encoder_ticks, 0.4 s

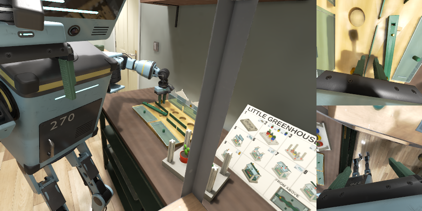R joints 153 46 -84 103 -51 115 -112, 367 -228 467, 0 0 -100, 0 -100 0, 110. L joints 116 129 -105 109 -96 79 -49, 141 657 70, 0 0 -100, -50 -87 0, 24. Torso joints 444. Base. Camera 657 -350 600, -43 79 -44, 86 50 7
3789,2567,1089,3219,1463,3357,770,110,3367,3515,850,3285,953,2944,1490,24,444,0,0,2048

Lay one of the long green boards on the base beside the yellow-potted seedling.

3788,2568,1088,3220,1463,3357,770,110,3390,3504,778,3268,925,2895,1494,24,444,0,0,2048
